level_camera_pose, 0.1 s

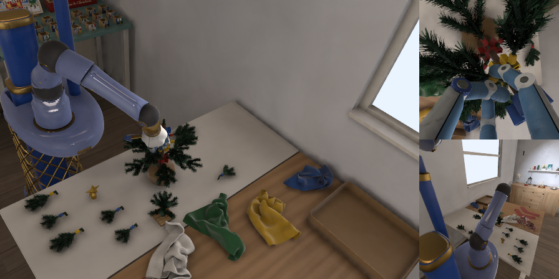R -73 991 981, 11 92 37, 30 -38 87, 11, tips 0 20 120, 9 3 148, -10 3 148. Base. Camera 1211, 9 68 72, 99 -13 0
R482748495511592537530462587011t500500500i500500500m500500500 B500500500

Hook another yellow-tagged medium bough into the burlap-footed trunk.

R482748496509595531530467590011i480497489m520497489
